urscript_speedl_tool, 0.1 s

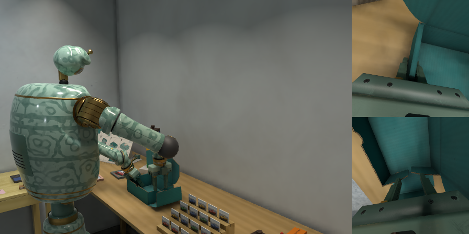R -84 620 1525, 1 100 1, 82 -1 57, 49. L -206 676 1709, 44 84 31, 56 1 -83, 17. Base. Camera 1459, 0 17 99, 100 1 0

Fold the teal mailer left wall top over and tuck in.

speedl(in_tool([0.000, 0.000, 0.000, 0.00, 0.00, 0.00]), a=5) # right
rq_move(138) # right
speedl(in_tool([-0.007, 0.001, 0.008, 0.09, 0.05, 0.06]), a=5) # left
rq_move(223) # left
set_base([0.000, 0.000, 0.00])
